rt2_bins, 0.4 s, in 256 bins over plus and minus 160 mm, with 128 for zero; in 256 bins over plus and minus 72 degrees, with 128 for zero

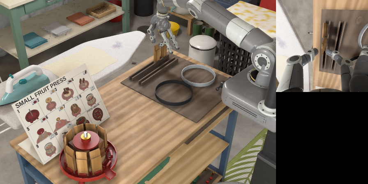R 831 -146 160, 15 2 -99, -98 -12 -15, 23, tips 0 -24 176, 30 124 157, 0 22 178, -30 124 157. Base. Camera -522 1233 1266, 59 -53 -61, -67 -74 0

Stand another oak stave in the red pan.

0 128 128 109 128 128 128 234 128 132 128 128 128 128 128 124 128 128 128 128 128 128 128
